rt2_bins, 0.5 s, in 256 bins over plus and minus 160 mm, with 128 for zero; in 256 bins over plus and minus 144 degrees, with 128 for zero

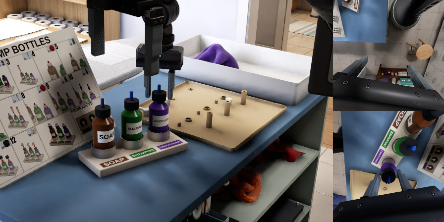R 509 -126 148, 0 0 -100, 98 18 0, 46. L 389 359 404, 0 0 -100, -91 42 0, 110. Base. Camera 80 1046 650, 30 -86 -40, -94 -34 3

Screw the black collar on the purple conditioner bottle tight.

0 128 128 128 128 128 174 148 128 128 128 128 128 128 0 128 128 128
